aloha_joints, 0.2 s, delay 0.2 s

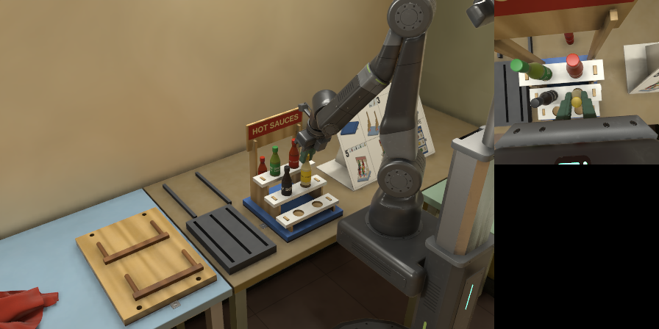R joints -33 11 131 -28 23 58, 367 83 1025, 34 0 -94, 1 -100 0, 17. Torso joints 521. Base. Camera -660 986 1844, 71 -47 -53, -56 -83 -3
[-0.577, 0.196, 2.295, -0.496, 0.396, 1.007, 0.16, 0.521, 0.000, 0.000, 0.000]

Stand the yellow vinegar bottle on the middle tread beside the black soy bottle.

[-0.568, 0.213, 2.300, -0.507, 0.369, 0.992, 0.00, 0.521, 0.000, 0.000, 0.000]
